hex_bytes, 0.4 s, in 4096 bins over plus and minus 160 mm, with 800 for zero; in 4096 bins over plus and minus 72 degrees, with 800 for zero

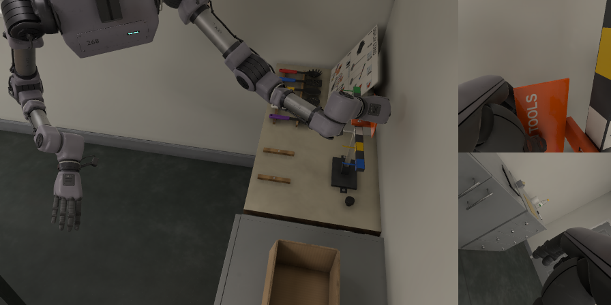R -495 1033 721, -23 85 -47, 42 -35 -84, 96, tips 15 -12 123, 26 105 124, 5 106 125, -16 106 122, -40 102 103. L 446 845 976, 26 56 79, -94 -1 33, 1, tips 15 -39 124, 21 -56 125, 5 -55 125, -12 -43 56, -28 -40 51. Base. Camera 1148, -1 72 69, 100 1 0

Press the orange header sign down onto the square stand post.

800800800800800800000800800800800800800800800800800800800800800800800800800800800800CED7FF86D80380E7AC8018007A480080081685580681E857800800800
